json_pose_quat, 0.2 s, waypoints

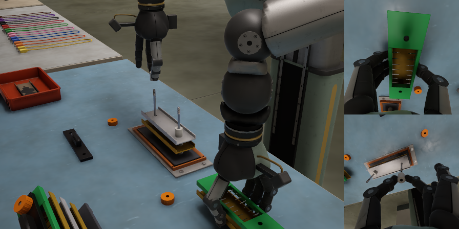R 426 8 178, 1 1 -100, -27 -96 -1, 12, tips 0 -16 144, 23 78 145, 0 13 146, -23 78 145. L 460 379 38, 1 0 -100, 100 -1 1, 46, tips 0 34 145, 23 -30 146, 0 -30 146, -23 -30 147. Base. Camera 813 776 488, -44 -78 -45, -87 50 -1
{"right": {"position": [0.426, 0.008, 0.178], "rotation": [0.005, -0.991, 0.137, -0.004], "gripper": 0.012, "thumb": [0.000, -0.016, 0.144], "index": [0.023, 0.078, 0.145], "middle": [0.000, 0.013, 0.146], "ring": [-0.023, 0.078, 0.145]}, "left": {"position": [0.460, 0.379, 0.038], "rotation": [0.002, 0.710, 0.704, 0.003], "gripper": 0.046, "thumb": [0.000, 0.034, 0.145], "index": [0.023, -0.030, 0.146], "middle": [0.000, -0.030, 0.146], "ring": [-0.023, -0.030, 0.147]}, "base": [0.000, 0.000, 0.000]}

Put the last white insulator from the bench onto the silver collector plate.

{"right": {"position": [0.426, 0.008, 0.168], "rotation": [0.005, -0.990, 0.138, -0.004], "gripper": 0.000, "thumb": [0.000, -0.009, 0.142], "middle": [0.000, 0.002, 0.142]}, "left": {"position": [0.460, 0.379, 0.039], "rotation": [0.001, 0.710, 0.704, 0.003], "gripper": 0.031, "thumb": [0.000, 0.010, 0.138], "index": [0.023, -0.016, 0.143], "middle": [0.000, -0.016, 0.143], "ring": [-0.023, -0.017, 0.144]}}
